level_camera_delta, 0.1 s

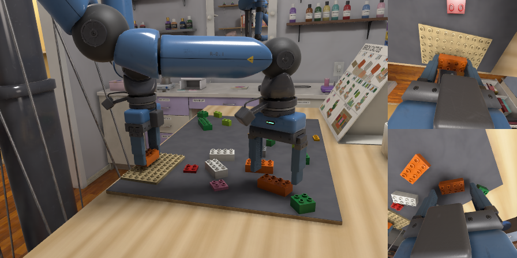R 154 268 560, 0 100 0, 71 0 -70, 82. L -129 276 699, 0 100 0, -37 0 -93, 62. Base. Camera 321, -1 29 96, 100 5 0

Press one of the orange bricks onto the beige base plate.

R500500500 L500502500500500500490 B500500500
